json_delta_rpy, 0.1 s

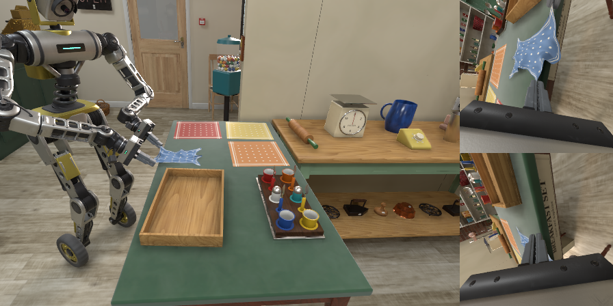R 529 -44 25, 70 43 -57, -49 -29 -82, 2. L 441 100 23, 84 7 -53, -49 -29 -82, 2. Base. Camera 1189 -696 543, -38 80 -46, 89 45 4

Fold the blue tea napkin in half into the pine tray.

{"right": {"position": {"x": 1.9, "y": 1.0, "z": 10.1}, "rotation": {"roll": 0.2, "pitch": -0.2, "yaw": 0.0}}, "left": {"position": {"x": 1.7, "y": 1.3, "z": 10.1}, "rotation": {"roll": 0.0, "pitch": -0.3, "yaw": 0.0}, "grip": 0.00}}
